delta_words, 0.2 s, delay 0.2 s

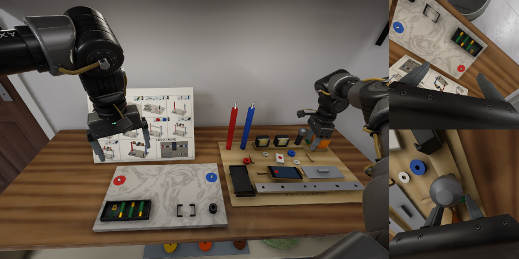R 512 525 579, -1 100 -1, 16 1 99, 49. L -190 343 351, 0 100 0, -91 0 -41, 110. Base. Head -24 38. Camera 567, 0 61 79, 100 0 0

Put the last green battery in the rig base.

R left 39 up 16 near 52 tipaway 2 cw 30 tipleft 4 close 10 L right 1 up 1 near 1 tipaway 0 B500500500
